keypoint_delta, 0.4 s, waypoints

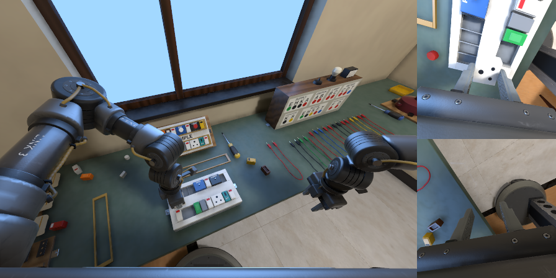R 386 582 212, 0 100 0, 11 0 -99, 50. L -121 599 223, 0 100 0, 40 0 -92, 43. Base. Head 0 48. Camera 704, 0 74 67, 100 0 0

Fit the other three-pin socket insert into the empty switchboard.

R501500500500499499498499499 L538512472497500504503500496 B500500500 E500500
